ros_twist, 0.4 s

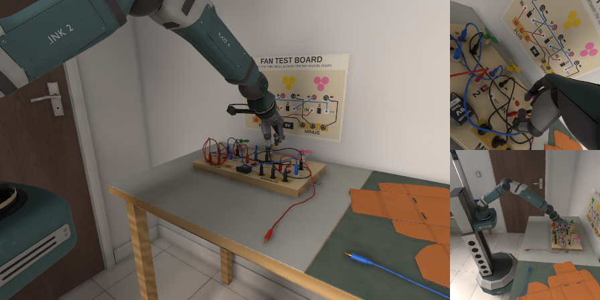R 697 -305 100, -1 -14 -99, 96 -28 2, 11, tips 18 28 106, 18 66 107, 6 43 75. Base. Camera -124 -415 364, 90 30 -31, 31 -95 -3

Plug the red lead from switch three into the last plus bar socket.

twist: {linear: {x: -0.183, y: -0.018, z: 0.067}, angular: {x: 0.22, y: -0.18, z: -0.53}}
gripper: {position: 0.011}
thumb: {thumb_x: 0.000, thumb_y: 0.000, thumb_z: 0.000}
index: {index_x: 0.000, index_y: 0.000, index_z: 0.000}
middle: {middle_x: 0.000, middle_y: 0.000, middle_z: 0.000}
cmd_vel: {linear: {x: 0.000, y: 0.000}, angular: {z: 0.000}}
